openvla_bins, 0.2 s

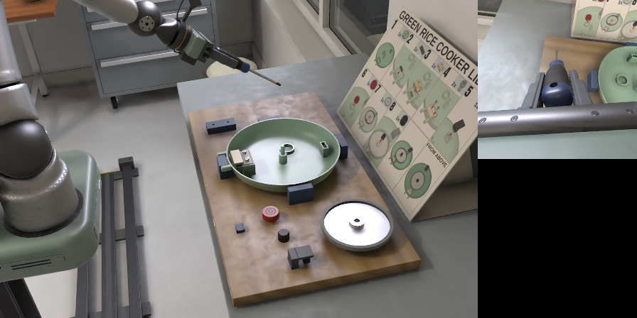R -23 -233 1313, 82 32 48, 32 44 -84, 33. Camera 778, -7 -80 -60

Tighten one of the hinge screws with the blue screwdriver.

138 117 100 90 86 138 2
